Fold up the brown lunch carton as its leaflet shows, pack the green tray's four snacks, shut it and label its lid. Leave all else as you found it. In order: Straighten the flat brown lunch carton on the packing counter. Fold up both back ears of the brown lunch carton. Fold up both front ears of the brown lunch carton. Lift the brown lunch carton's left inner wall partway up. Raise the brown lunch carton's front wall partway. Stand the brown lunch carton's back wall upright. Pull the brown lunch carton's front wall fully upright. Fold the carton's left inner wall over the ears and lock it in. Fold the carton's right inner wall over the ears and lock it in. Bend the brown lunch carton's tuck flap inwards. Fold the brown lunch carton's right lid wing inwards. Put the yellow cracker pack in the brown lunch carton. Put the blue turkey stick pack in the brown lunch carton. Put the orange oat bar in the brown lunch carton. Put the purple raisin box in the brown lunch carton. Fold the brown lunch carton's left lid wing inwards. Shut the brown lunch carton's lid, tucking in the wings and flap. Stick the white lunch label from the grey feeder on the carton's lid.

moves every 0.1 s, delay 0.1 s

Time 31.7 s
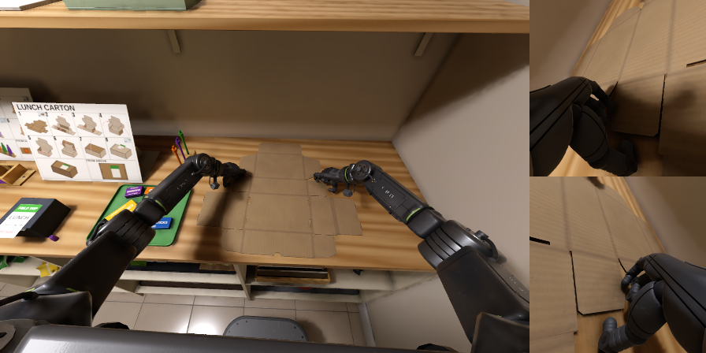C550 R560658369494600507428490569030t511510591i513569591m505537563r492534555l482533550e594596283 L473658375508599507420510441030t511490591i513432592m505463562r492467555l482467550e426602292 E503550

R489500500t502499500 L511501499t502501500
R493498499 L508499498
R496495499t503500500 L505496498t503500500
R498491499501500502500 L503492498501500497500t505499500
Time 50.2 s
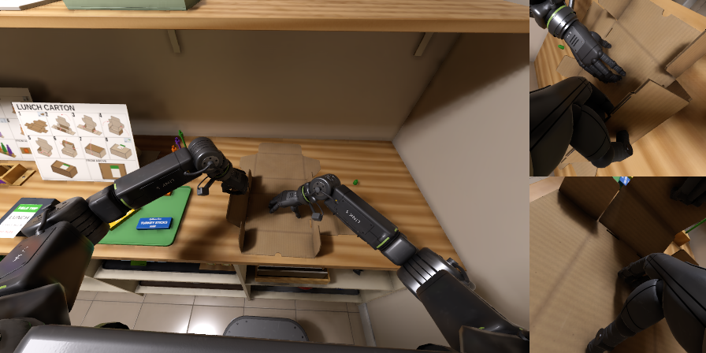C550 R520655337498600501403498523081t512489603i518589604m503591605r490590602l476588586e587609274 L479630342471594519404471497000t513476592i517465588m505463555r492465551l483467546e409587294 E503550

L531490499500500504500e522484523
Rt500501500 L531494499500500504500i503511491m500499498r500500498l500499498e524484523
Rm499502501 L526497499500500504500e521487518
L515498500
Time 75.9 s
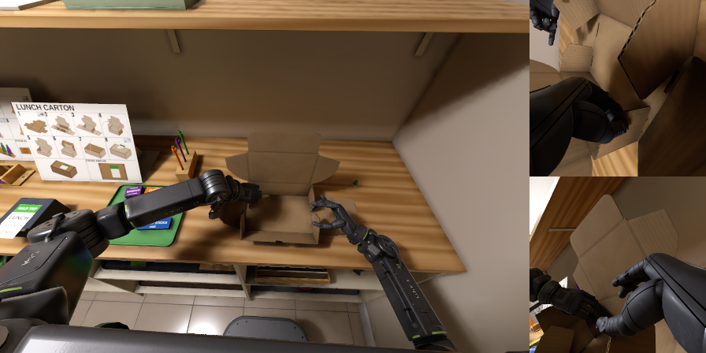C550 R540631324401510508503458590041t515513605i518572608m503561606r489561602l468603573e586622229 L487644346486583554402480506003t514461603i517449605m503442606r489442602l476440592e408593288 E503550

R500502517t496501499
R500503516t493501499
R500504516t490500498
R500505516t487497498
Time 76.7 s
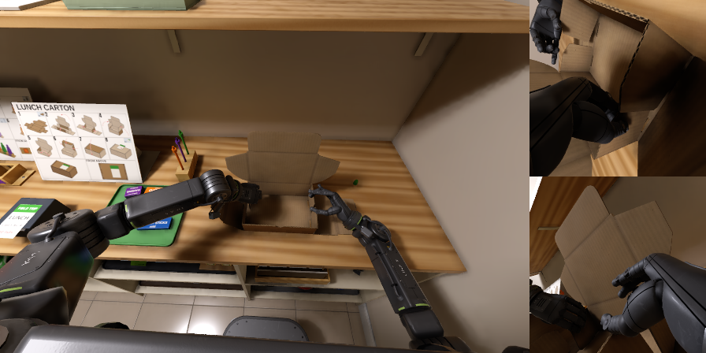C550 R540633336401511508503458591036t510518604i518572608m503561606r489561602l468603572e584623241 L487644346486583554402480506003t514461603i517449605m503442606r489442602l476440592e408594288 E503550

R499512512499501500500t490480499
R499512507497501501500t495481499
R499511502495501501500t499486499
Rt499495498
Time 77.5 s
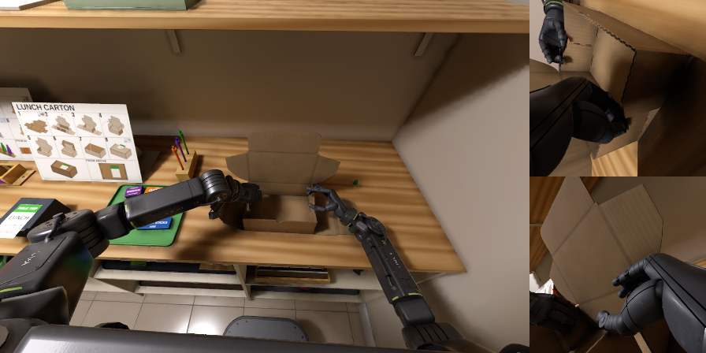C550 R540636340401510508504462593032t516522601i518573608m503561606r491564602l468603572e583623245 L487644346486583554402480506003t513461603i517449605m503442606r489442602l476440592e408594288 E503550

Rt485493500r496494500
R500504499t484480503r496491499 L499502501t499498499i500506498
Rt505491505r498495499 L499500501t500499500i500501500
Rr499496498 L499496500t500501500i500499500m500499500r500499500l500499500
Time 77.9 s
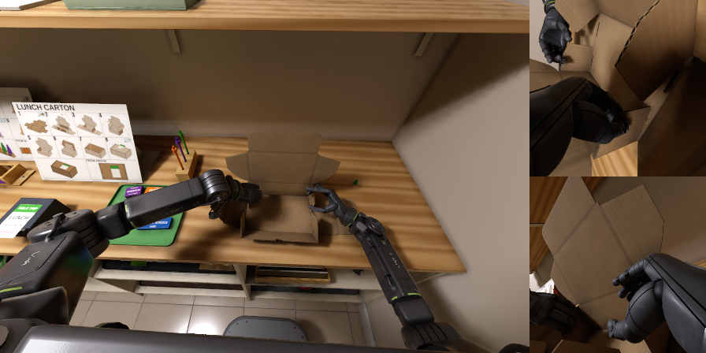C550 R540636340401511508504461592044t502510603i518573608m503561606r490563603l468604572e583623245 L487644346486583554402480506004t513462603i517449605m503442606r489442602l476440592e408593288 E503550

Rr499495497 L499488498i500498500m500498500r500498500l500498500
Rr498494497 L499478495t500501500i500498500m500497500r500497500l500497500
Rr497493498 L498468492499499498500t500502500i500498500m500497500r500497500l500497500e490486502
Rr496493500 L495462490497499495500t500511501i500494500m500493500r500493500l500493500
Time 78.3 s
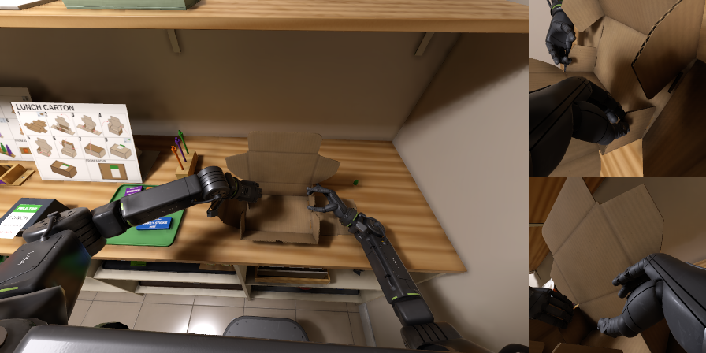C550 R540636339401510508504461592041t512513605i518573608m503561606r491561600l468604571e583623244 L486638344486583554402480506008t513463603i518446605m503440606r489439602l476438592e406591288 E503550

Rr495494502 L490461490494498490500t499520501i500489500m500489500r500489500l500489500
Rr495493503 L486463491491497485500t499524501i500484500m500485500r500485500l501488499
L484466493489496483500t499520500l501491499
Ri500501500 L483469494489496482500i500494500m500495500r500494500l501497499
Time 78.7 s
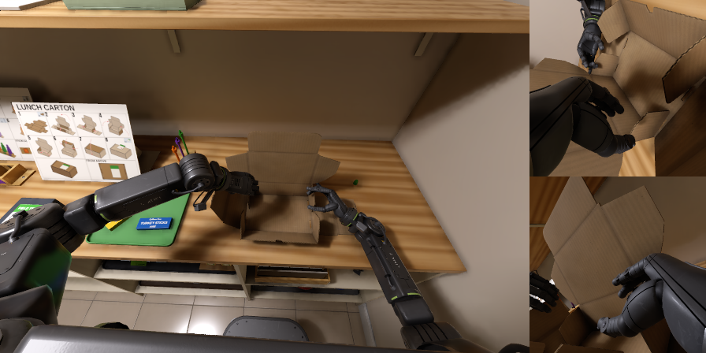C550 R540636340401510508504460592042t512513605i518573608m503561606r488562604l468604571e583623245 L482624341498589546400495504045t513486605i518431606m503425606r489425602l477424591e398585285 E503550

Rr498492499 L481473496489496481500t500506500i500498500m500501500r501500500
Rr499492497 L479478497489496481500m500503500r500503500l500501500
Rr499496497 L476484499488496481500m500504500r500504500l499501500
Rr499499497 L473490501488496482500m500504500r500504500
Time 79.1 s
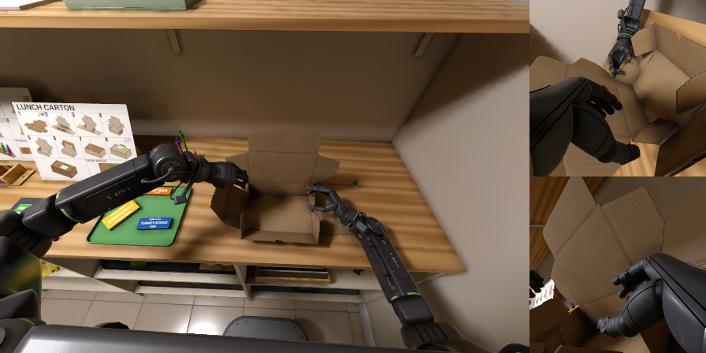C550 R540636340401511509504460592042t512513605i518574608m503561606r489561603l468604571e583623245 L476616339517593533402518498051t512492605i518429606m503427606r489426602l478428592e390580278 E503550

Rr499499497 L470496503489496482500
L468501504489496482500l500499499
Rr498496499 L466505505490495481500l499497499
Rr497495501 L464511506489495482500l500498499
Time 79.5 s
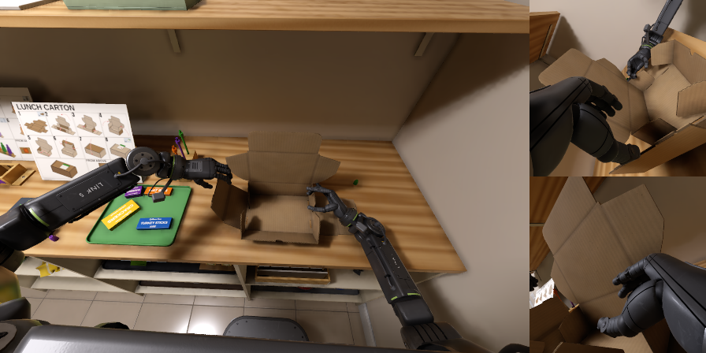C550 R540636339401511508504461592042t512513605i518574608m503561606r490563600l468604571e583623245 L465616340536591522409539489050t512492605i518429606m503429606r489429602l478430593e386580270 E503550

Rr496494503 L464521505489494483500l499496499
Rr496492502 L466533504490494486500
Rr496491502 L473545501492494491500
L482548498494494496500
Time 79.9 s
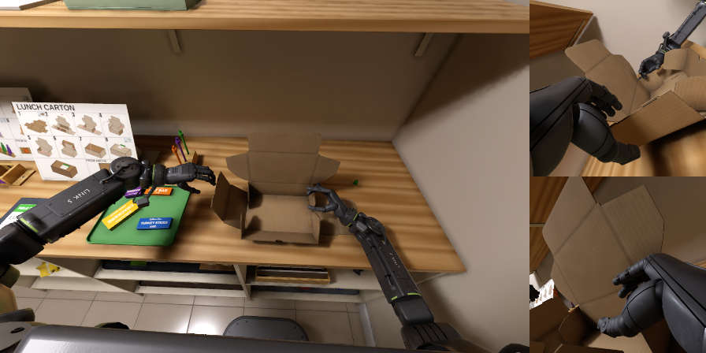C550 R540636340401511509504460592042t512513605i518574608m503561606r489562604l468604571e583623245 L453626341551585515418553477050t512492605i518429606m503430606r489429602l477428593e386586265 E503550

Rr497491499 L491534497
Rr498492497 L497516498
Rr498496497
Rr498500497
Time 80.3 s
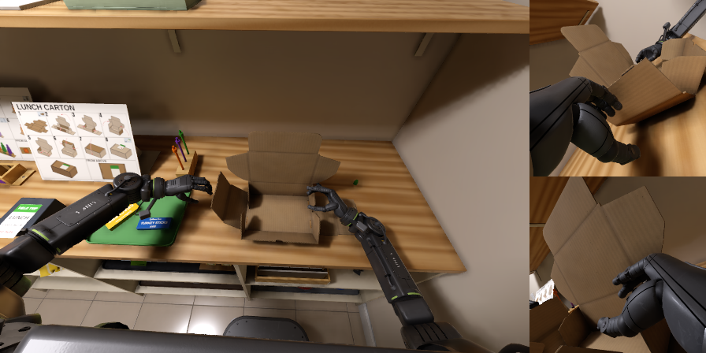C550 R540636340401511509504460592042t512513605i518574608m503561606r489561603l468604571e583623245 L450635341551585514420553473050t512492605i518429606m503430606r489429602l477428593e387589264 E503550

Rr498500497
Rr498499497
hold
Rr498496501 L502500500
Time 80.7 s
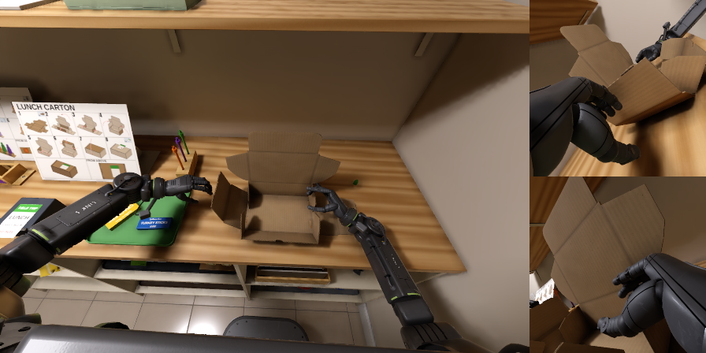C550 R540636340401511508504461592042t512513605i518574608m503561606r490563599l468604571e583623245 L450634341551585514419553473050t512492605i518429606m503430606r489429602l477428593e387589264 E503550

Rr498494503
Rr498491502 L502500500
Rr498491502
Rr497490501 L501499500
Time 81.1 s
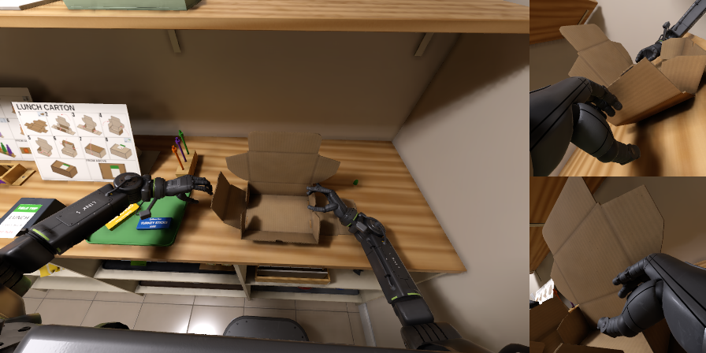C550 R540636340401511509504461592042t512513605i518574608m503561606r490561604l468604571e583623245 L451635341551585514419553473050t512492605i518429606m503430606r489429602l477428593e387589264 E503550

hold
Rr497492498
Ri500503500r498497498l499501498 L501499499i500501500m500502500r500501500l500497499
Rr499500500 L502483498502503502500t500494500i500506500m500507500r500507500l500503499
L504461496504506504500t500489500i500511500m500512500r500512500l500508499
Ri500503500 L513448491506509509500t500489500i500511500m500508500r500512500
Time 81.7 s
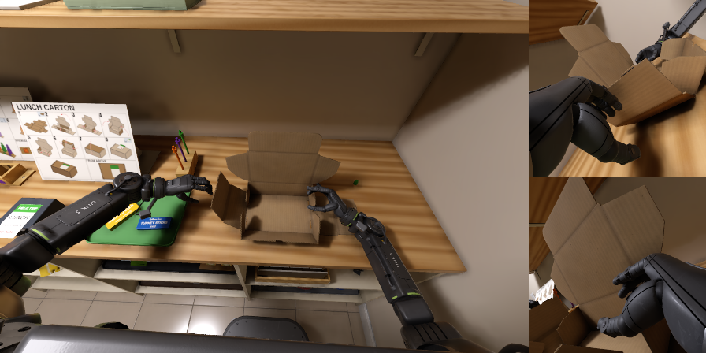C550 R540636340401511509504460592042t512513605i518575608m503561606r490563604l468603572e583623245 L451631340550585514418552475044t513489605i518432606m503433606r489432602l477430593e386586264 E503550

L526451484506509514500t500496500i500506500m500506500r500505500l499508499
L539463477505509518500t500496500i500504500r500503500l500504500
Ri500498500r499498500 L547475474505508520500t500497499i500503499m500503499l500504500
L549487472504508521500t500499500i500502500l500501500
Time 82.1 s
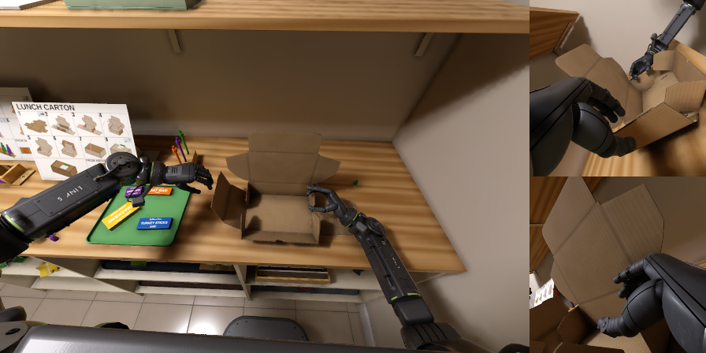C550 R540636340401511509504461592044t512513605i518578607m503561606r491565605l468603572e583623245 L460616335536592515408538488028t513481605i518441606m503441606r489441602l477439592e383576267 E503550

Ri500497501 L548497473504507522500t500498500m500501500l500501500
Ri500496500r498497500 L544510475504507522500
Ri500497500 L539523477505507521500t500499500
R501501500495501501500i500499500r499498500 L534533480505506520500
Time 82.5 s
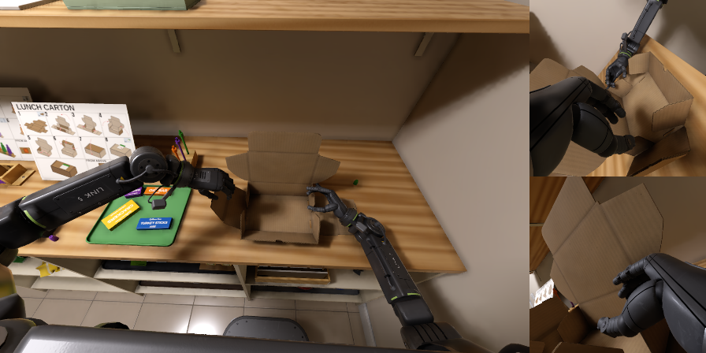C550 R540637339401510508504461592041t512513605i518573608m503561606r492565605l467604572e583623244 L475616325512598518401512498024t513479605i518443606m503443606r489442602l477440592e389578277 E503550

R500500500490501501500i500497500 L529538483504506519500
R500499501486501501500 L521536488503504514500
R500498501485501501500i500498500r498498500 L512532493502503508500
R500498501485502502500i500498500 L504528496
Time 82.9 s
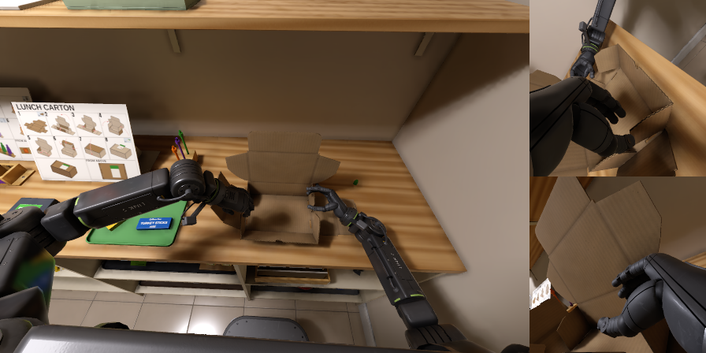C550 R540636340401511508505471596040t512513605i518570608m504561606r493565605l467604571e586622243 L484629320493597522400491504024t513479605i518443606m503443606r489442602l477440592e397586283 E503550

R500498501485502502500r498499500 L501526498
R500499500488501502500e511495498 L499519499
R500500500492501501500 L500511500
R500502499
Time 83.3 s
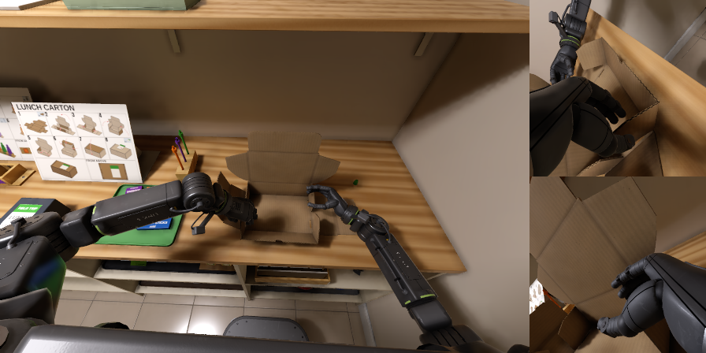C550 R540634341401510508507485599039t512513605i518568608m504561606r493565604l467604571e591620242 L484638320491597523401490505024t513479605i518443606m503443606r489442602l477440592e398589282 E503550

hold
Rr499500500
Ri500499500
Rl500501498
hold
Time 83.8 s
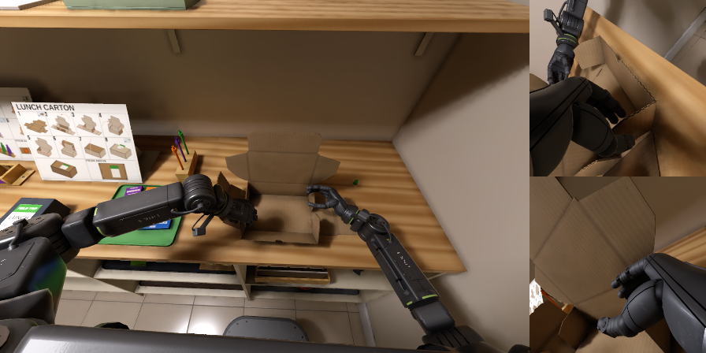C550 R540634341401510509507487599038t512513605i518568608m504561606r493565604l468604571e591620242 L484638320491597523401490505024t513479605i518443606m503443606r489442602l477440592e398589282 E503550

L499500499
hold
Rr499500500l499501498
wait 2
Lt501493500i500503500
Rl500502498 Lt501491499i501507498
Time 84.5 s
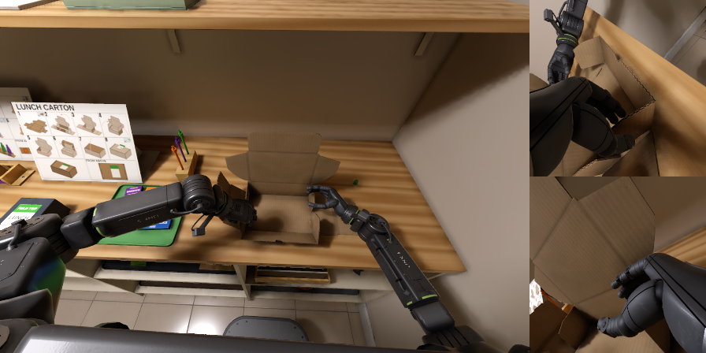C550 R540634341401510509507487599038t512513605i518567608m504561606r494565604l468603572e591620242 L484638320491597523401490505023t513478605i518443606m503443606r489442602l477440592e398589282 E503550

Rr499500500 Lt501491499
Lt501490498i500506498
Rl499501498 Lt501491498i500506498
Lt501491498
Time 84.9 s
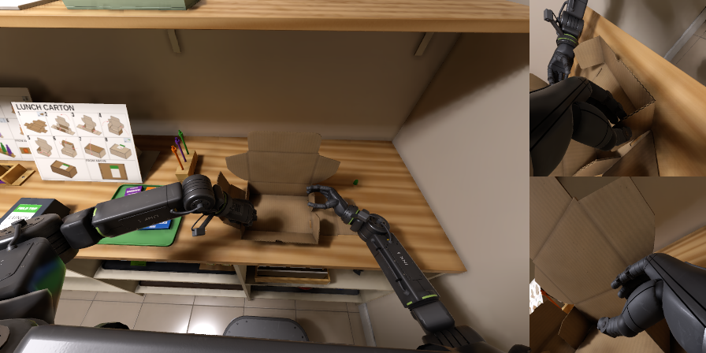C550 R540634341401510509507487599038t512513605i518567608m504561606r494565604l467605570e591620242 L484638320491597523401490505007t514467603i518451603m503443606r489442602l477440592e398589282 E503550

Rl500500499 Lt501492498i500505498
Rr499500500l501499502 Lt500492498i499505498
Lt500491498
Lt499490497
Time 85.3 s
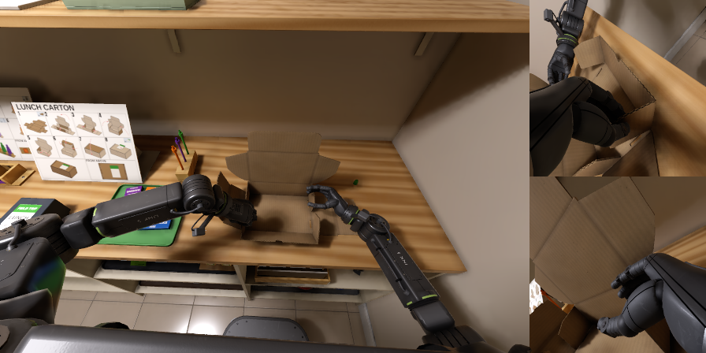C550 R540634341401510509507487599038t512513605i518567608m504561606r494565604l468605570e591620242 L484638320491597523401490505004t514463603i518452603m503443606r489442602l477440592e398589282 E503550

Rl500500499 Lt500488495
Rl499501498 Lt500488495
Lt500488495
Rl499501498
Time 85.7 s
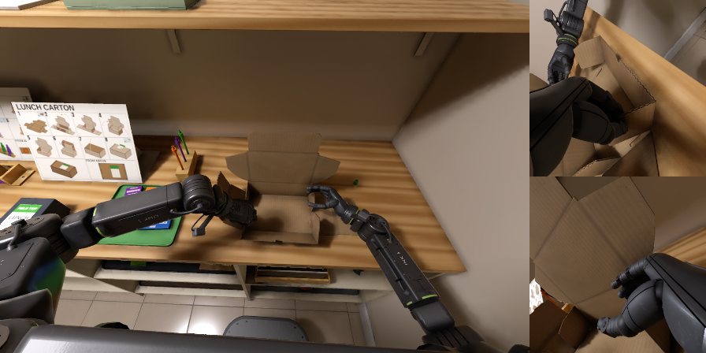C550 R540634341401510509507487599038t512513605i518567608m504561606r494565604l468604572e591620242 L484638320491597523401490505002t513460603i518450604m503443606r489442602l477440592e398589282 E503550

hold
L500499503499500501500
L501498507
Rr499500500l500502498 L501498511498500502500
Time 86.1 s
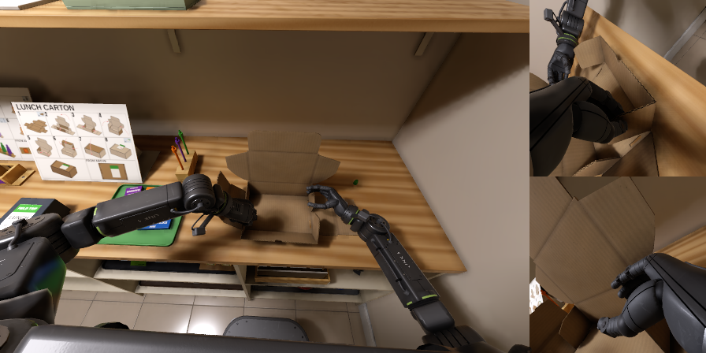C550 R540634341401510509507487599038t512513605i518567608m504561606r494565604l468603572e591620242 L484638321491597522401490505001t513460602i518449604m503443606r489442602l477440592e399589283 E503550

Rr499500500 L502499513497499503500
Rr499500500 L502501515496499503500
Rl499501498 L502503517496499504500
L503505518496500504500t500499498e514498515
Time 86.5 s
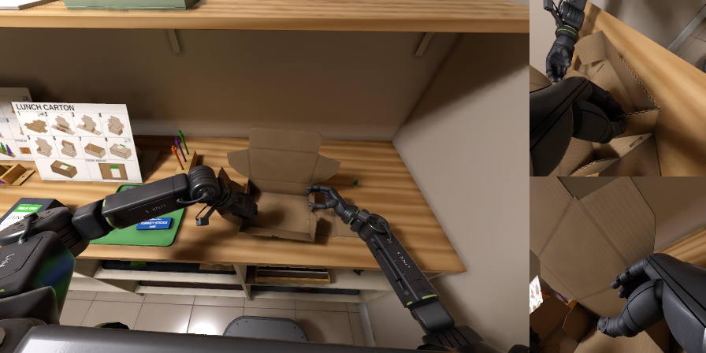C550 R540634341401510509507487599039t512513605i518567608m504561606r494566604l468605570e591620242 L485638326487598517401486505001t512460603i518450604m503443606r489440603l477440592e403589287 E503550

Rr500499500l500500499 L502507518496500504500t500500498
Rl501499502 L501510517496499504500t500500499r500503499
L501511515497499504500t502496497r500501500
R500502498503499500500r499500500 L500510512497499503500t503490496
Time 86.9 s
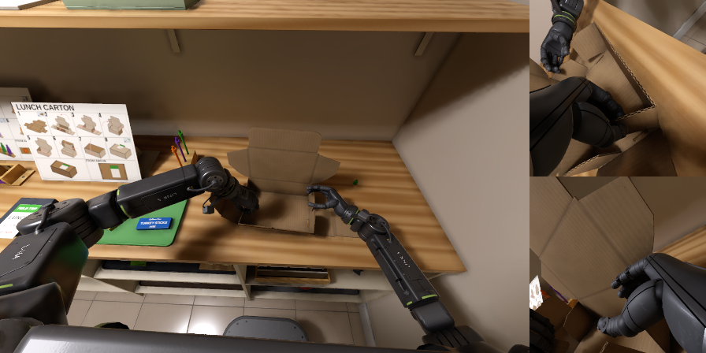C550 R540634341401510509507487599039t512513605i518567608m504561606r494565604l468605570e591620242 L485641332482598512402482505003t511464602i518453602m503443606r489442602l477440592e407588291 E503550

R500504498507499500500l500500499 L500509510498499502500t504488496
R500505497510499499500l499501498 L500507506
R500505497512499499500 L499505503499500501500
R500506497512498499500l499501498
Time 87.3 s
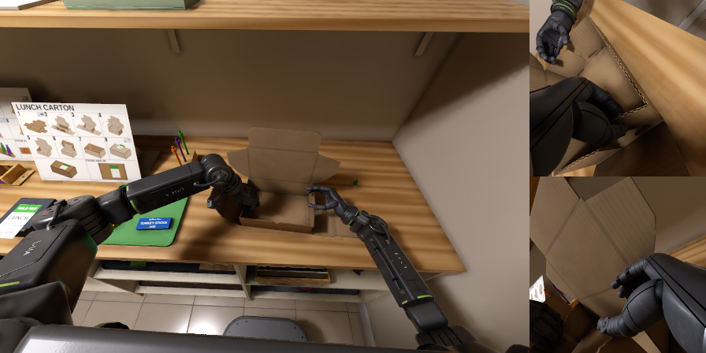C550 R540635340401511509506476597038t513514605i518567608m504562606r494566604l468603572e587622243 L485643335481598510402480505002t511462602i518452603m503443606r489441603l477440592e410589293 E503550

R500506497512498499500r500499500 L499503499t503495498i500504499
R499506496512499499500t497496500 Lt504492497
R499506496513499499500t493493499 Lt505490496
R499505496510499500500t491492500 Lt506488495
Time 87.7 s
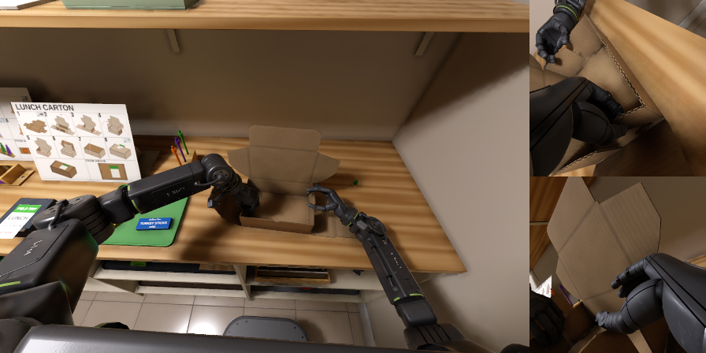C550 R540636339401511509504461592034t517518605i518567608m504562606r494566604l468603572e583623244 L485643334480598509402480505002t512462602i518451603m503443606r489441603l477440592e410589293 E503550

Rt490492500 Lt506488495
R500504497t489490500
hold
hold
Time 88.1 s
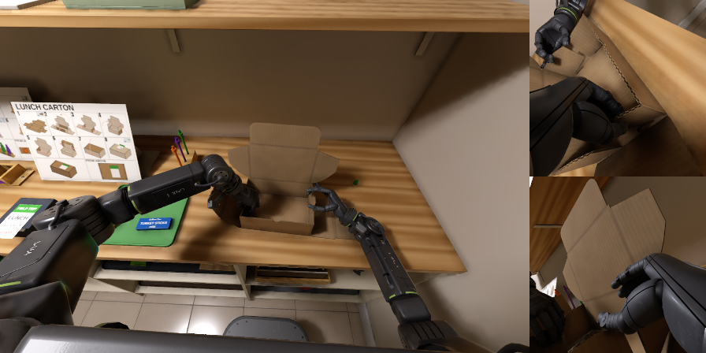C550 R540637339401510508503457590034t514518605i518567608m504562606r494566604l468603572e582623245 L485644334480598509402480505002t513461602i519451603m503443606r489441603l477440592e410589292 E503550

hold
hold
L500499499
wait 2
R500504497498501500500t494493499i499496499 L500496499t501499499i500503499
R500505498497501500500t493489499 L500493499t501500500i500501500r500501500
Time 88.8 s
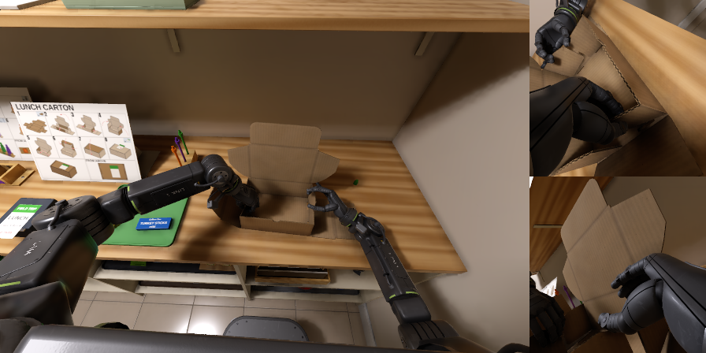C550 R540637339401510508503457590033t514518605i518566608m504562606r494566604l468604572e582623245 L485643334480598509402480505002t513461603i519451604m503443606r489441603l477440592e410589292 E503550

R500505498496501500500i500496499 L500486499t500501500i500499500m500499500r500499500l500499500
R500505498495500501500i500496498 L500479499i500498500m500498500r500497500l500498500
R499505497496500501500t493488499 L499470500500499498500t500501500i500498500m500497500r500496500l500497500
Rt493487499l500501499 L496463502500499496500t500502500i500497500m500496500r500496500l500496500
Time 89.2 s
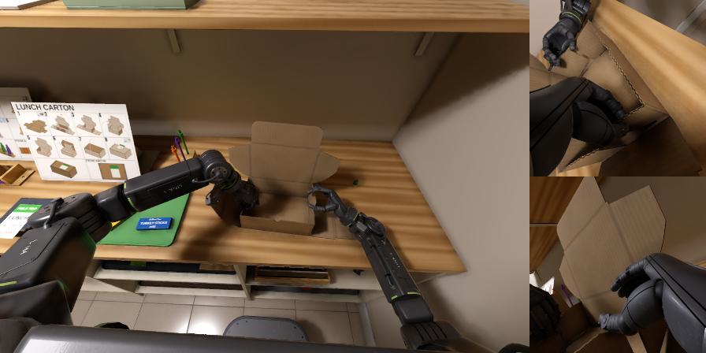C550 R540637340401510508504461592031t513517604i518560605m504562606r495567604l468604571e583623245 L485637334481598510402480505006t513463603i519449604m503441606r489439603l477439592e409587293 E503550

L490459505500497490500t500513501i500491501m500493500r500493500l500493500
L484460507500496484500t500521501i500485501m500489499r500490499l500488500
L479463508499495480500t500525501i499481501m500486499r500487499l500488499
L477468509499495479500i499487501m500491500r500492499l501493499
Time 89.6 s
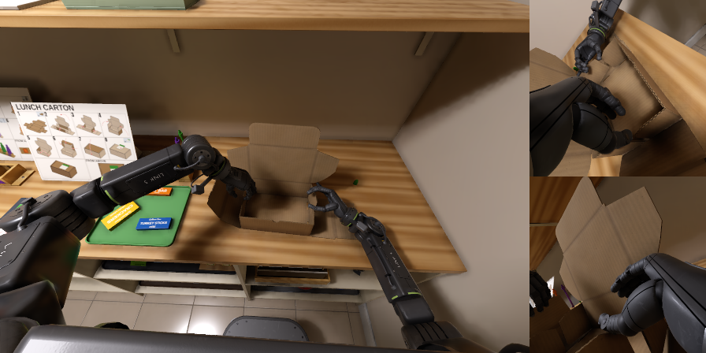C550 R540637340401510508504461592031t513517604i518560605m504562606r495567604l467605570e583623245 L481623336496600509400496501036t513481604i519435605m503430605r489429602l477427592e401583289 E503550

L475474510499495479500t500511500i499494500m500497500r500497500l501499500
L472481510499495479500i499500500m500502500r500502500
L468489509499494479500i500501500m500504500r500504500l500502501
L465496509499494479500l500502500
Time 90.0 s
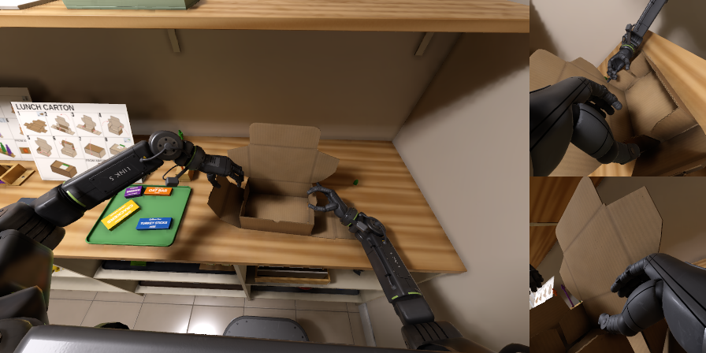C550 R540637340401511508503461592031t513517604i518560605m504562606r495567604l467605570e583623245 L472615340521597508403522494050t513491604i518429605m503428605r489427602l477425592e393582281 E503550

L462503509499494479500
L460509509499494480500
L460520507499494481500
L462531506499493483500
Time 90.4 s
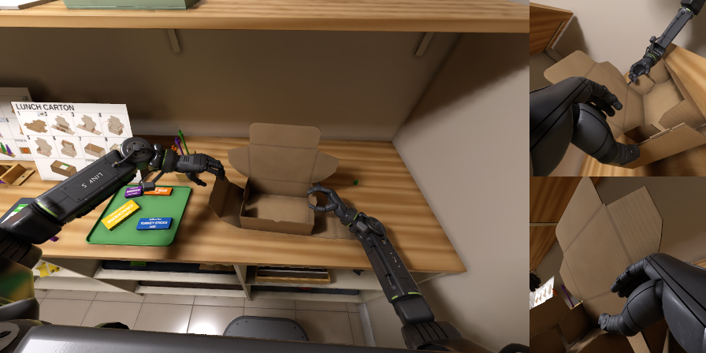C550 R540637340401511508503461592031t513517604i518560605m504562606r495567604l467605570e583623245 L459617343544589510412545487050t513492604i518429605m503430605r489429602l477427592e389585271 E503550

R500506497 L470544502498493489500
L480549500497493495500
L490537498497496499500
L497519498
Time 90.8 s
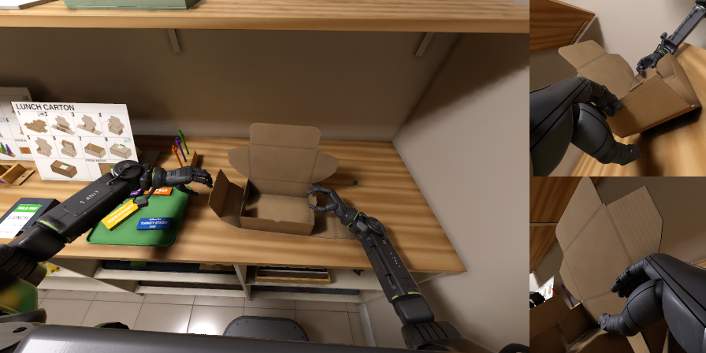C550 R541637340401511508503461592031t514517604i518560605m504562606r495567604l467605570e583623245 L450632344553584511418554479050t513492604i518429605m503430605r489429602l477427592e391591268 E503550

hold
hold
hold
hold
hold
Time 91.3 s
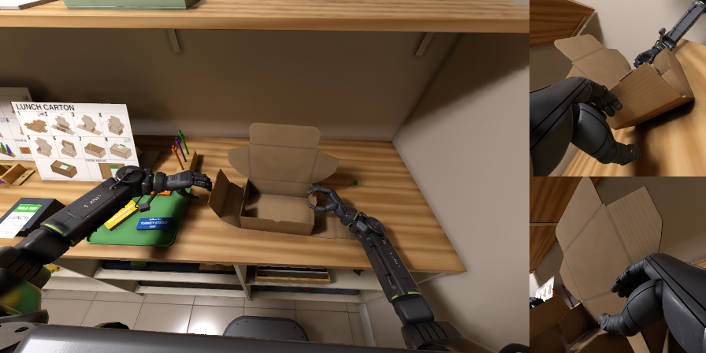C550 R540637340401511508503461592031t514517604i518560605m504562606r495567604l467605570e583623245 L450634344552585510418553479050t513492604i518429605m503430605r489429602l477427592e391592267 E503550

L501500500
hold
hold
L501499500
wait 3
R500505496498501501500
R500505496496501501500
R500505495495501501500
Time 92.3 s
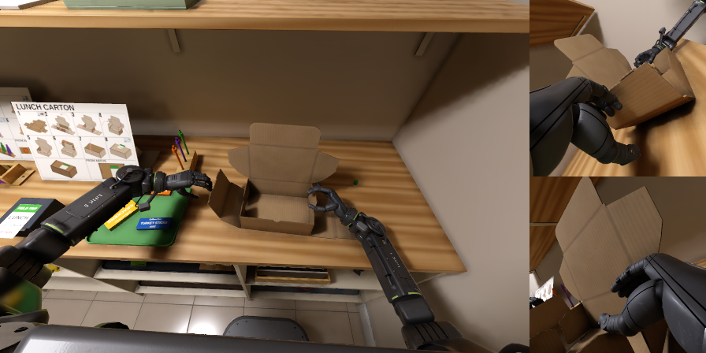C550 R540636340401510509504463593032t513517604i518560605m504562606r495567604l467605570e583623244 L450634344552585510418553479050t513492604i518429605m503430605r489429602l477427592e391592268 E503550

R500505495495500501500
R500505495495500501500
R499505495495501501500
hold
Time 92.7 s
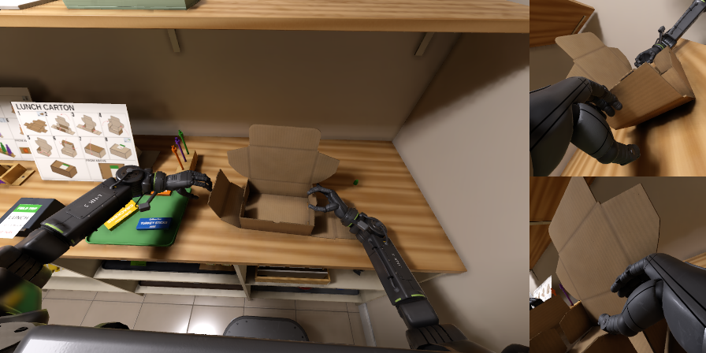C550 R540636339401511508504467594032t514516604i518560605m504562606r495567604l467605570e585622243 L450634344552585510418553479050t513492604i518429605m503430605r489429602l477427592e391592268 E503550

hold
hold
L505502499500499500500
L510505498
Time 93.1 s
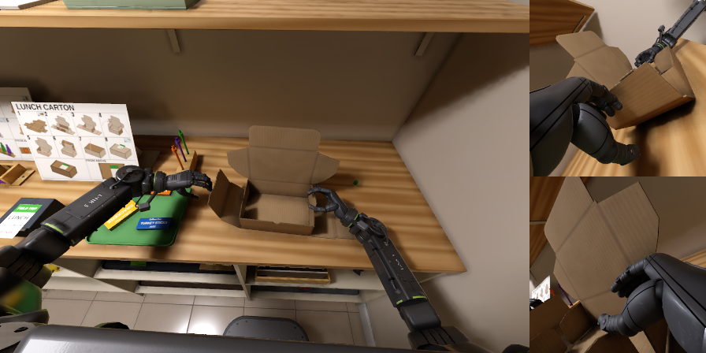C550 R540636339401511509505468595032t514516604i518560605m504562606r495567604l467605570e585622243 L450634344552585511418553479050t513492604i518429605m503430605r489429602l477427592e391592268 E503550

L518504498500500498500
L523501498501502495500
L526498498502504495500
L527496498504505495500
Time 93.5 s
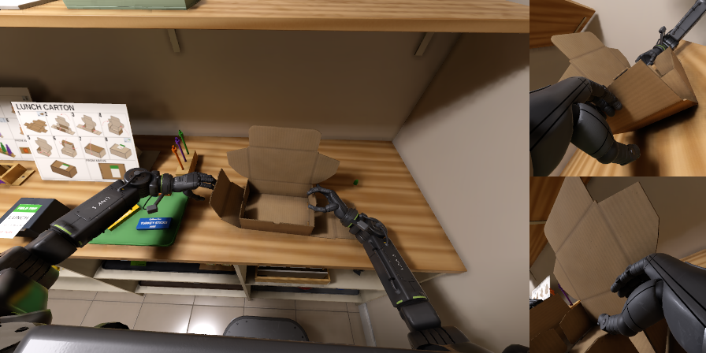C550 R540636339401510509505468595032t514516604i518560605m504562606r495567604l467605570e585622243 L457635343556582510420557480050t513492604i518429605m503430605r489429602l477427592e393595268 E503550

L527494498505506496500
L527494498505506496500
L527495499505507497500
L527496499505507497500
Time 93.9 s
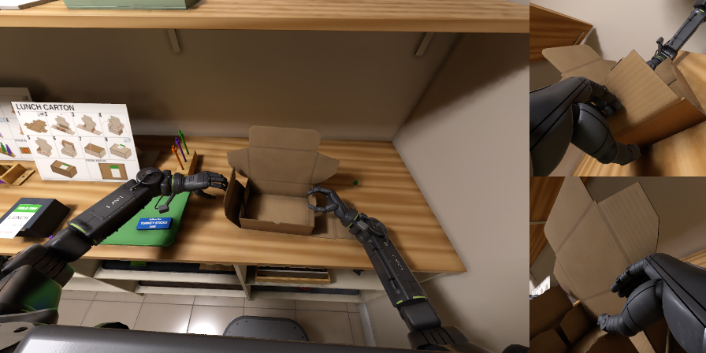C550 R540636339401510509505468595032t514516604i518560605m504562606r495567604l467605570e585622243 L467633343561579511422562490049t513492604i518430605m503430605r489429602l477427592e397597271 E503550

L527498499506508497500
L527499499506507498500
L528502499505507499500
L527505498505505499500i499500500
